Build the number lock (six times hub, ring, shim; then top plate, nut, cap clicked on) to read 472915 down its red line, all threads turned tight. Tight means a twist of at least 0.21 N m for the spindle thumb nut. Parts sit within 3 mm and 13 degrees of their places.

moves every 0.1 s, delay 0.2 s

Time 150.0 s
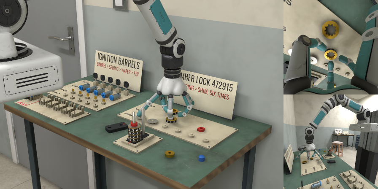C521 R522643577500600500546500411047t500469633i612464630m519525633r481526633l388463629e475504529

hold
R499501494
R498503490
R499506491
R499509493
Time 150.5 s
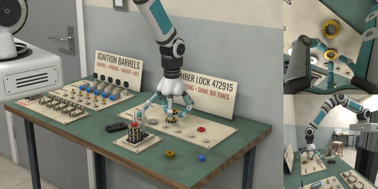C521 R522644576500600500546500411047t500469633i612464630m519525633r481526633l388463629e475503529

R499510496
R500507498
R500503499
hold
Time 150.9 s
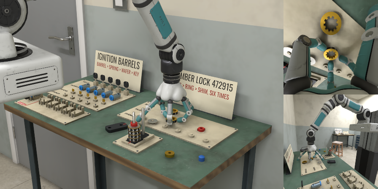C521 R521647574500600500546500411047t500469633i612464630m519525633r481526633l388463629e476505529

Rm499499500r501499500
Rt500504500m497496500r503496500
Rt500508500m495493500r505493500
Rt500510500m494492500r506491500
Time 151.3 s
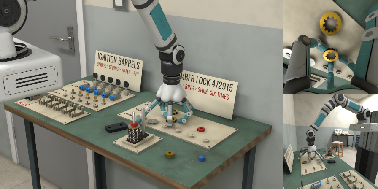C521 R521648574500600500546500411046t500469632i612464630m518525632r481525632l388463629e476506529

Rt500505501m498496501r503497501
Rt500501500m500499500r500500499
Rt500503497i498500502m498497497r502498497l503501503
Rt500506495i494502505m497495496r503496496l506502505
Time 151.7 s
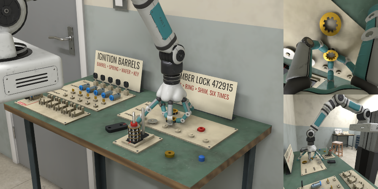C521 R522648574500600500546500411034t500475633i612464630m515520633r485520633l388463629e476506529

Rt500507495m496494496r504495496
R499497498t500507496i494502505r504495497l506502505
R499494498i494502505l506502505
R500491499i494502505l506502505
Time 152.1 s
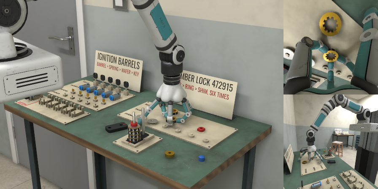C521 R522648574500600500546500411034t500476632i607465634m515520632r485520631l392465633e476506529

R500489499i494502504l506502504
R500486499i494502504l506502504
R500483499i493502504l506502504
R499473498i493502504l507502504
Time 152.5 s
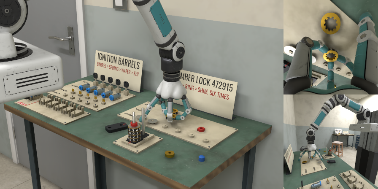C521 R521644574500600500546500411034t500476632i601467639m515520632r485520632l399467639e475503528

R498461497500498500500i493502504l507502504
R497453495500495500500
R495453492500491500500i496501502l505502502
R492460489500487500500
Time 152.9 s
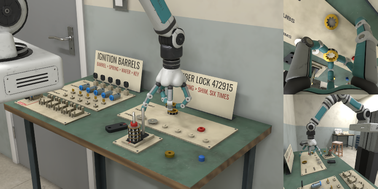C521 R521629573500600500550500413034t500476632i592470644m515520632r485520632l407470643e471490525

R490470487500484500500
R490483486499483500500
R490492486499482501500
R490497487500482501500
